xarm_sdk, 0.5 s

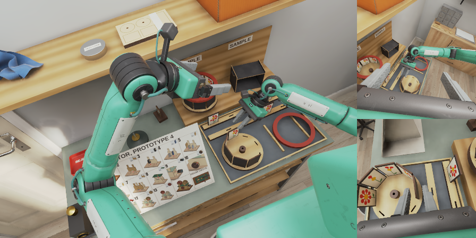R 543 -142 125, -5 62 -78, 100 8 0, 26. L 471 25 554, 20 -81 -56, -95 -30 9, 110. Base. Camera 112 181 958, 56 -9 -82, -35 -93 -13
right.set_servo_cartesian([542.7, -142.4, 125.2, 179.9, -38.5, 94.7])
right.set_gripper_position(202)
left.set_servo_cartesian([471.1, 24.7, 554.4, 170.7, -55.7, -64.5])
left.set_gripper_position(850)
base.move(0.0, 0.0, 0.0)

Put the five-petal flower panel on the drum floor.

right.set_servo_cartesian([571.4, -253.3, 128.3, 179.5, -38.1, 92.9])
left.set_servo_cartesian([471.1, 23.4, 554.5, 170.8, -55.7, -64.6])
base.move(0.0, -0.1, 0.0)
